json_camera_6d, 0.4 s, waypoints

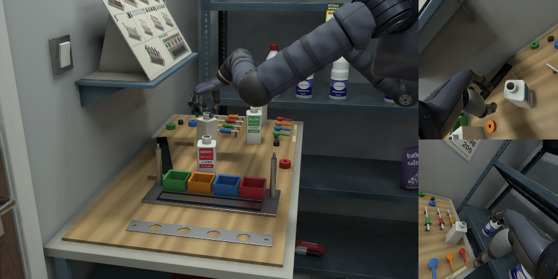R 318 -273 1688, -22 72 65, -50 -66 56, 96, tips 15 -12 123, 21 106 124, 4 106 125, -13 107 122, -28 104 102. L -16 -88 1506, -9 93 37, 98 15 -15, 28, tips 15 -23 124, 24 -64 126, 6 -68 125, -10 -40 67, -21 -39 60. Base. Camera 610, -1 -94 -35
{"right": {"position": [0.318, -0.273, 1.688], "rotation": [-0.835, 0.202, -0.511, -0.502, -0.659, 0.561], "gripper": 0.096, "thumb": [0.015, -0.012, 0.123], "index": [0.021, 0.106, 0.124], "middle": [0.004, 0.106, 0.125], "ring": [-0.013, 0.107, 0.122], "little": [-0.028, 0.104, 0.102]}, "left": {"position": [-0.016, -0.088, 1.506], "rotation": [0.194, -0.347, 0.918, 0.977, 0.151, -0.149], "gripper": 0.028, "thumb": [0.015, -0.023, 0.124], "index": [0.024, -0.064, 0.126], "middle": [0.006, -0.068, 0.125], "ring": [-0.010, -0.040, 0.067], "little": [-0.021, -0.039, 0.060]}, "base": [0.000, 0.000, 0.000]}

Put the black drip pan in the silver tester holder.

{"right": {"position": [0.318, -0.273, 1.688], "rotation": [-0.836, 0.202, -0.511, -0.502, -0.658, 0.561], "gripper": 0.096, "thumb": [0.015, -0.012, 0.123], "index": [0.021, 0.106, 0.124], "middle": [0.004, 0.106, 0.125], "ring": [-0.013, 0.107, 0.122], "little": [-0.028, 0.104, 0.102]}, "left": {"position": [-0.088, -0.027, 1.508], "rotation": [-0.019, -0.350, 0.937, 0.990, 0.122, 0.065], "gripper": 0.015, "thumb": [0.015, -0.032, 0.124], "index": [0.024, -0.061, 0.126], "middle": [0.006, -0.061, 0.126], "ring": [-0.010, -0.040, 0.066], "little": [-0.021, -0.039, 0.060]}, "base": [0.000, 0.000, 0.000]}
